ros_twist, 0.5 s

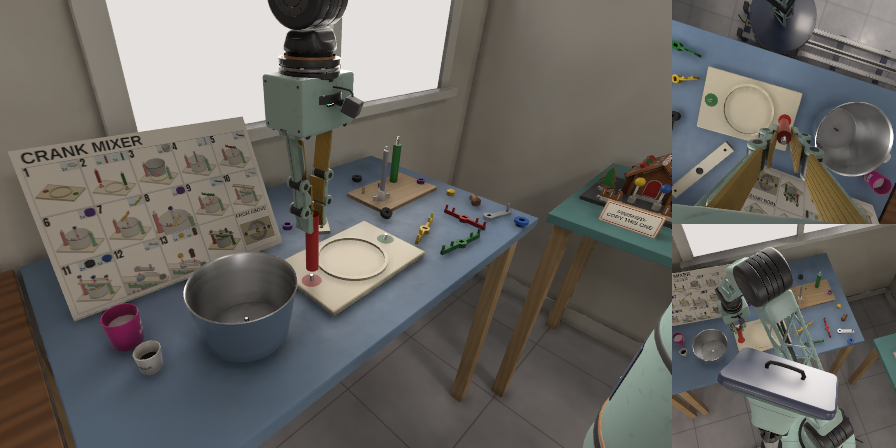R 533 398 163, 1 -1 -100, -46 89 -1, 23. Base. Camera -10 607 488, 78 -37 -51, -41 -91 3

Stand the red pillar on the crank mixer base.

twist: {linear: {x: -0.001, y: 0.001, z: -0.012}, angular: {x: -0.01, y: 0.00, z: 0.01}}
gripper: {position: 0.013}
cmd_vel: {linear: {x: 0.000, y: 0.000}, angular: {z: 0.000}}
